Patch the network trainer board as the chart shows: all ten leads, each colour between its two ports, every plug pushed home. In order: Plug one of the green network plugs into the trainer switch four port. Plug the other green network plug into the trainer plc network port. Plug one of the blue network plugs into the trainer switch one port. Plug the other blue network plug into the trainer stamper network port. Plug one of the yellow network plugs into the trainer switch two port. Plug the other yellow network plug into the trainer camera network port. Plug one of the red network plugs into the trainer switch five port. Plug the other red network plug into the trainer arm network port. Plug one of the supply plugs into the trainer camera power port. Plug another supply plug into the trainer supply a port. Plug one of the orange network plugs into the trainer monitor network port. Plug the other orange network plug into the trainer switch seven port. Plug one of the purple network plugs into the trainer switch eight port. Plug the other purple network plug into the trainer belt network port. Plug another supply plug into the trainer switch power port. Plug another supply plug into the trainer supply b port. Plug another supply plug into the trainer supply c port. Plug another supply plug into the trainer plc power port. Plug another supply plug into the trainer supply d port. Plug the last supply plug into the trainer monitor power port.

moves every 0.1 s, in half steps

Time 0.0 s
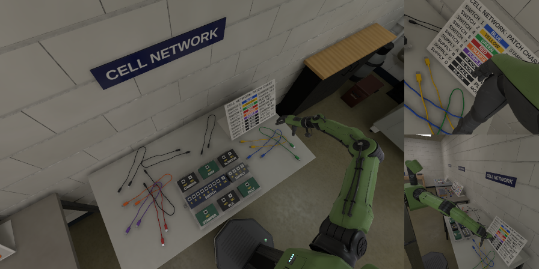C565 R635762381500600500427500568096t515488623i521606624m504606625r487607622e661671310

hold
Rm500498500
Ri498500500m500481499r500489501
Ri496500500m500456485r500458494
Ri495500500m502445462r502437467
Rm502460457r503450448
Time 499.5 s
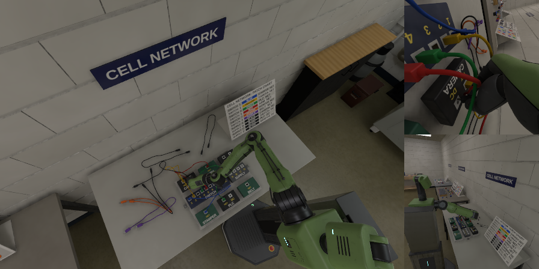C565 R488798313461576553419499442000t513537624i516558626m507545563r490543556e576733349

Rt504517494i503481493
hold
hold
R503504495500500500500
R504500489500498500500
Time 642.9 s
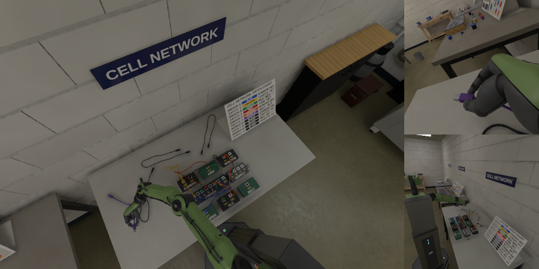C565 R409796249518558420402504480002t515535623i516560625m507545563r490543556e482734270

R483414508481496494500
R483404510481496494500t502514496i502487496
R485398510480494496500t502517494i503484494
R487394509480494498500t502519493i503481492
R490394507482496499500t503522491i504478490
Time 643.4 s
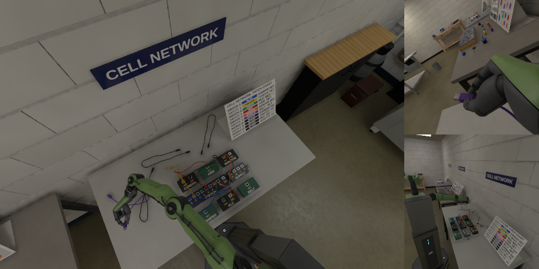C565 R405768252523542413403503475002t515535624i516560625m507544563r490543556e476728266

R492396506482494499500t503525490i505475489
R494394505481494501500t503528487i505473487
R497394503482494505500
R499394502481494507500r500501500
R501394498483494508500t504527488
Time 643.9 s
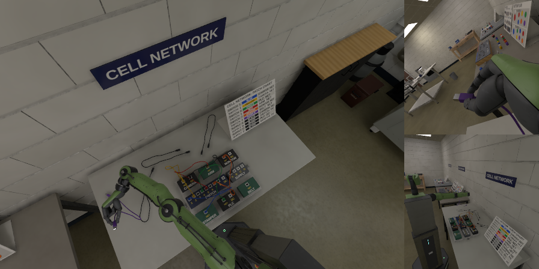C565 R404739253527529408405495471001t515536623i517560625m507544563r490543556e471721263

R501394496483494510500
R502394494484494512500t503523490i503476489m500501499
R504394495485494514500t504525489i504474488
R506394495485494514500t503518493i501482492
R509394498485496514500t503514495i500485494
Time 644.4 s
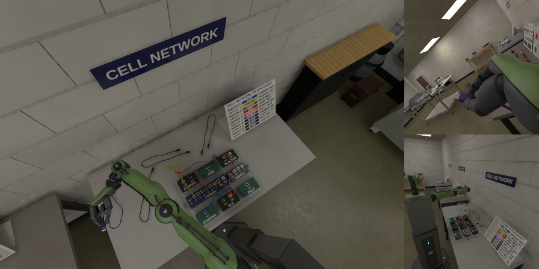C565 R404709252529519406408479467002t515536623i516560625m507545562r490544556e468710261

R512394503487498517500t503511496i502488496
R512394508487500517500
R514394510489502518500t501512496i502488496
R517394513491504518500
R519394514491506518500
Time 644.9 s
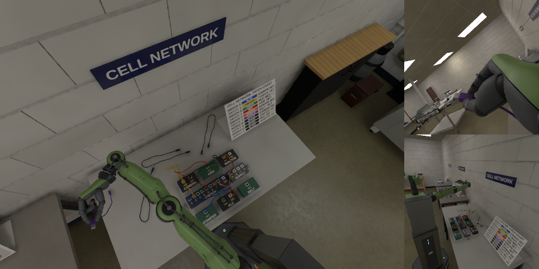C565 R408680255525514404412461472003t516535624i516560625m507545562r490544556e470698262

R519394514491508518500
R521394512492508521500
R522398511494510521500
R522406509497510518500
R522418509496510515500
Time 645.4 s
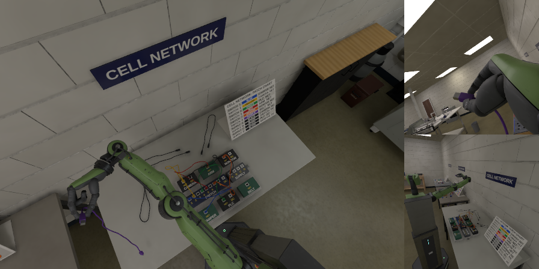C565 R414653258514513402419445481003t516535624i516560625m507545562r490544556e476686265

R519436508496508513500
R513454504497506510500
R508476502
hold
hold
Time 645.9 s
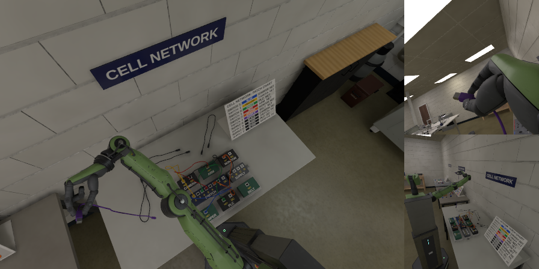C565 R416645259510512401421440485003t516535624i516560625m507545562r490544556e479682266

hold
hold
hold
hold
hold
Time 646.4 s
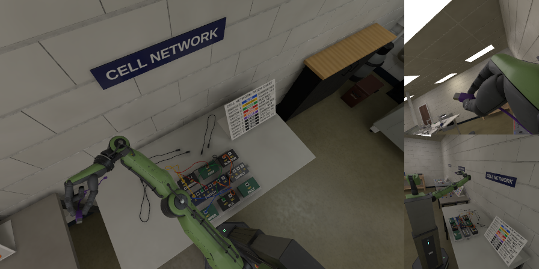C565 R416645259510512401421440485003t516535624i516560625m507545562r490544556e479682266

hold
hold
hold
hold
hold
